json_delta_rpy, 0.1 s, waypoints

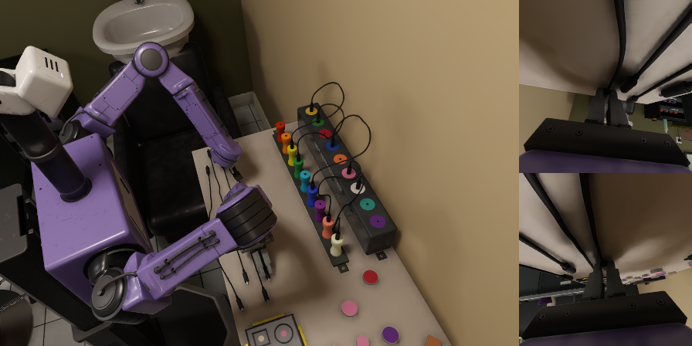R 375 -201 20, -7 -71 -70, 100 -10 0, 11. L 453 273 18, 13 70 -70, -98 18 0, 11. Base. Camera 240 -655 1006, 22 60 -77, 89 -45 -10

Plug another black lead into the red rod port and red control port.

{"right": {"position": {"x": 0.7, "y": -0.3, "z": -1.9}, "rotation": {"roll": 0.4, "pitch": -0.1, "yaw": -0.1}, "grip": 0.00}, "left": {"position": {"x": 1.7, "y": 0.0, "z": -0.2}, "rotation": {"roll": -0.2, "pitch": 0.1, "yaw": -0.1}, "grip": 0.00}}
